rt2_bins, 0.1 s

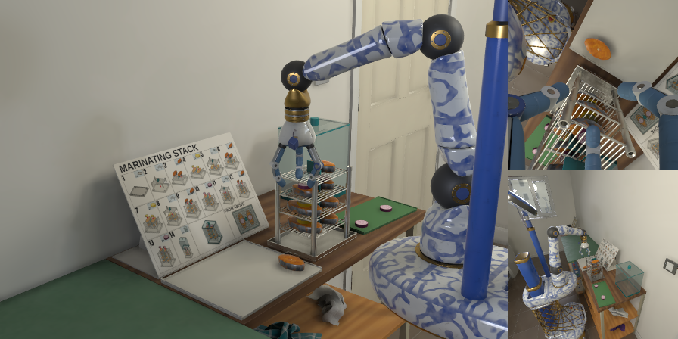R 392 163 231, 0 -1 -100, 100 4 -1, 61, tips 0 -38 146, 33 20 147, -34 19 146. Base. Camera -463 1278 704, 63 -71 -30, -75 -66 -1

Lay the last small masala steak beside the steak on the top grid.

0 126 133 111 129 128 141 145 128 128 128 128 128 128 128 128 128 128 128 128
